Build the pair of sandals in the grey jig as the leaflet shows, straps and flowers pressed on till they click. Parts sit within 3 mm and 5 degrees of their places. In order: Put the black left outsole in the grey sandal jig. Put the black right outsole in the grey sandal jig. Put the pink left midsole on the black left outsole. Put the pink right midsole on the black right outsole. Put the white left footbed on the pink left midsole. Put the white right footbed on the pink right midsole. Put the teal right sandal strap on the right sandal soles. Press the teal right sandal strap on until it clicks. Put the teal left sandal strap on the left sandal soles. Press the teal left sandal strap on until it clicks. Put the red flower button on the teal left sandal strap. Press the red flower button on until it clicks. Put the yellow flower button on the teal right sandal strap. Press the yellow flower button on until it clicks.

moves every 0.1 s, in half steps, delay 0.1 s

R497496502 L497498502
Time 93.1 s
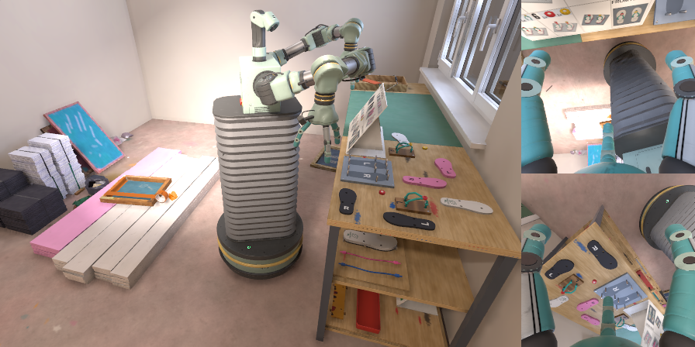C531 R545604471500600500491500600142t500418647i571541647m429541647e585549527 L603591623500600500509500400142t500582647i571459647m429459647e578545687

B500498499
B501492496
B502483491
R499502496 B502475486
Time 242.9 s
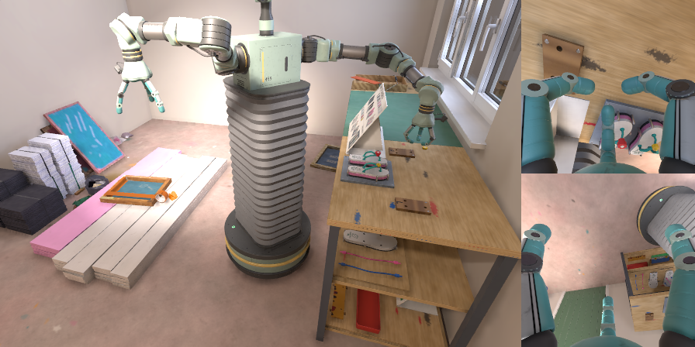C531 R396575510500600500587500549142t500418647i571541647m429541647e464520493 L677647563501600500548500413037t500527633i523487633m477487632e645559619

B461558454
B463556456
B465552458
B467548461
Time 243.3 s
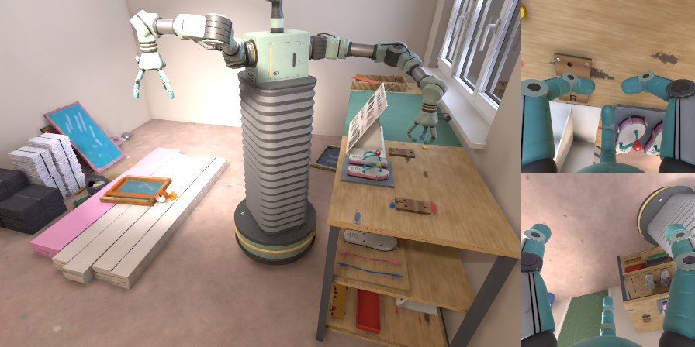C531 R396575550500600500593500537142t500418647i571541647m429541647e462520525 L682647566500600500537500407037t500527633i523487633m477487632e658559626

B469545465
L496496500500500500500 B472541468
B474536471
B478531474
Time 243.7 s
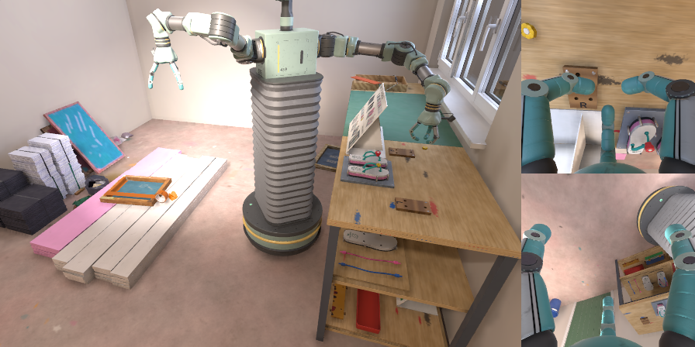C531 R401575581500600500596500527142t500418647i571541647m429541647e463520550 L687647568500600500527500404037t500527633i523487633m477487632e668559630

B481526479
B485521483
B488516487
B493511491
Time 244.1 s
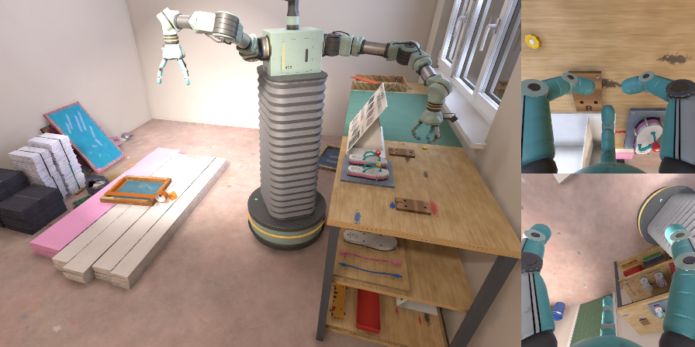C531 R404575599500600500598500522142t500418647i571541647m429541647e465520565 L689647569500600500521500402037t500527633i523487633m477487632e675560632

B496505496
L498496501
hold
hold
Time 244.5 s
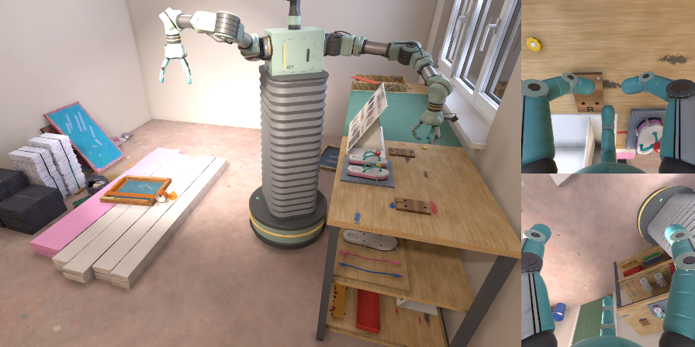C531 R405575602500600500598500521142t500418647i571541647m429541647e465520569 L689647569500600500520500402037t500527633i523487633m477487632e676559633

hold
hold
L512498521
L525498541
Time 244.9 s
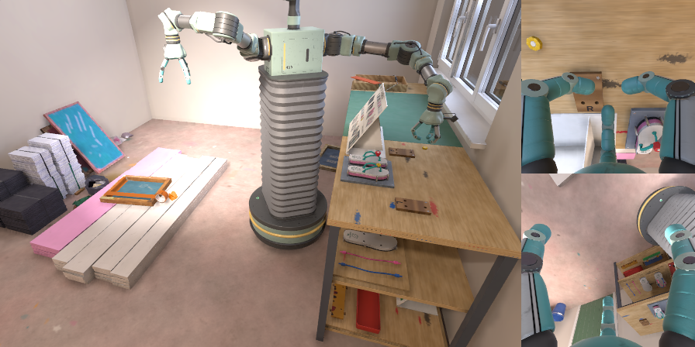C531 R404575602500600500598500521142t500418647i571541647m429541647e465520569 L689647569500600500520500402037t500527633i523487633m477487632e677559633

L544498571
L560498595
L572500613
L575506618
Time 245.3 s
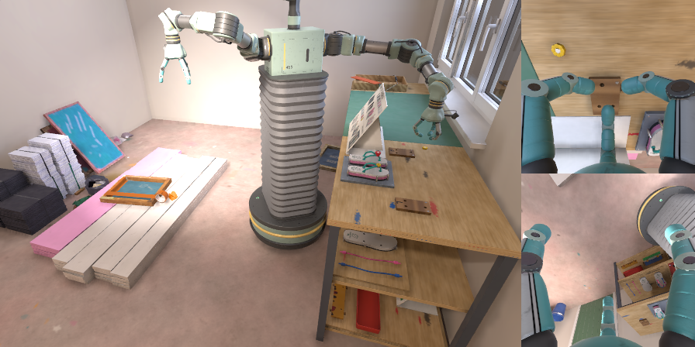C531 R405575602500600500598500521142t500418647i571541647m429541647e465520569 L697647580500600500520500402037t500527633i523487633m477487632e680559641

L566530603500498500500
L550556582
L529566548
L514560524
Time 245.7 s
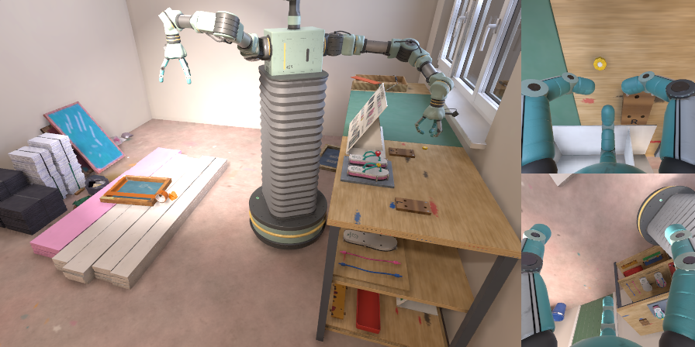C531 R405575602500600500598500521142t500418647i571541647m429541647e465520569 L707653596500600500521500402037t500527633i523487633m477487632e684560654

L502536508
L499516503500500500500
hold
hold
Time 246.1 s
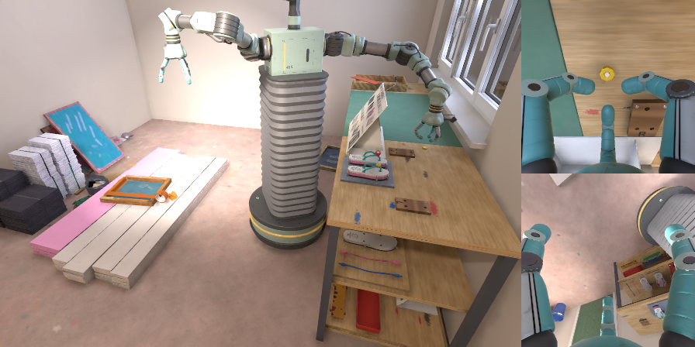C531 R405575601500600500598500521142t500418647i571541647m429541647e465520569 L708660598500600500521500402037t500527633i523487633m477487632e684564654

hold
hold
L498512501
L501528502
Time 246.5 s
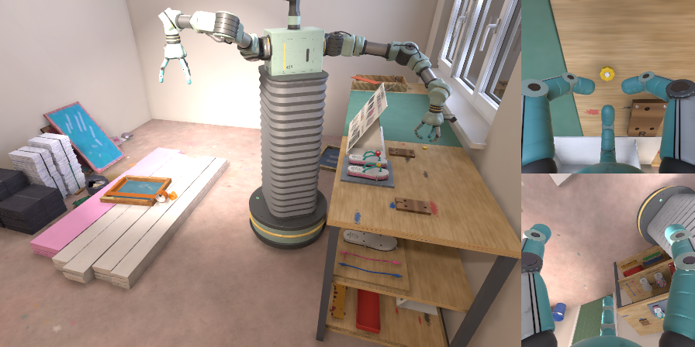C531 R405575602500600500598500521142t500418647i571541647m429541647e465520569 L708660598500600500521500402037t500527633i523487633m477487632e684564654

L502544503
L500552504
L500552504
L499548503
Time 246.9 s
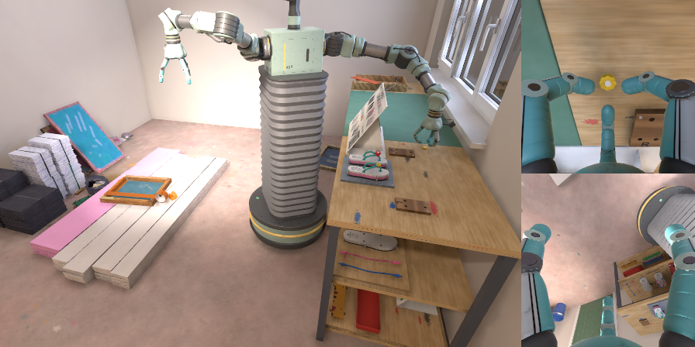C531 R405575602500600500598500521142t500418647i571541647m429541647e465520569 L709667598500600500521500402037t500527633i523487633m477487632e682568651

L499542503
L498534501t500495500i496502500m503502500
Li495503500m504502500
Lt500496500
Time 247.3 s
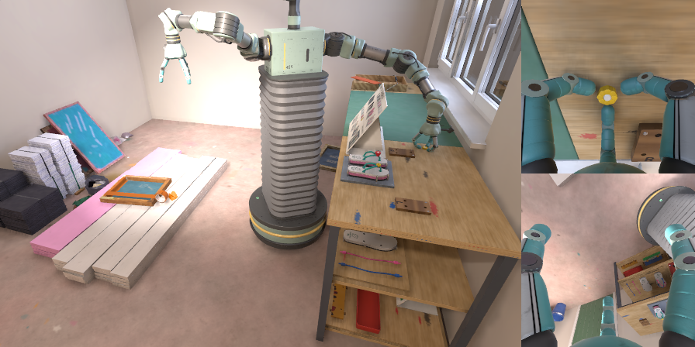C531 R404575602500600500598500521142t500418647i571541647m429541647e465520569 L709673598500600499521499402033t500524632i521487632m479488632e681573648

L498508505t500497501i497502501m503502501
Li497502501m503502501
Lt500498501i497502501m503502501
Lt500497501i497502501m503502501
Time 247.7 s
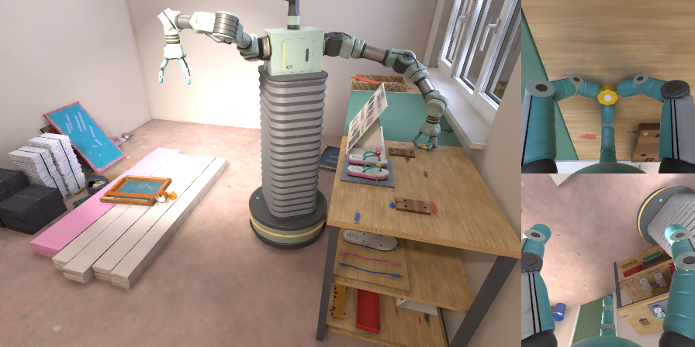C531 R404575602500600500598500521142t500418647i571541647m429541647e465520569 L709673598500600499521499402024t500520632i516490632m483490632e680573648

Lt500497501i497502501m503502501
Lt500499501i501500501m499500501
Lt500500499i498501499m502501499
Lt500498498i495503497m505502497
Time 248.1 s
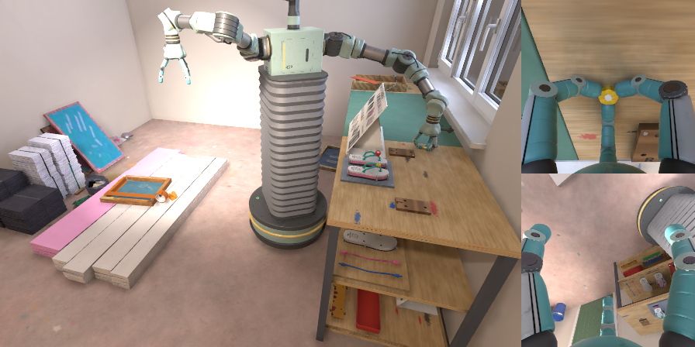C531 R404575602500600500598500521142t500418647i571541647m429541647e465520569 L709673598500600499521499402020t500518632i515491632m484491632e680573648

Lt500497497i493504496m507504496
Lt500496498i494503497m506503497
L497500504t500497499
L497488504i495502498
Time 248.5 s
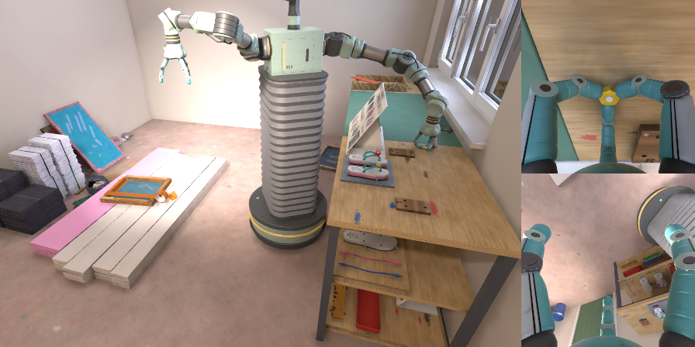C531 R404575602500600500598500521142t500418647i571541647m429541647e465520569 L709674598500600499521499402018t500518631i514492630m485492630e680573648

L497472504
L499452503
L499426503
L498398501
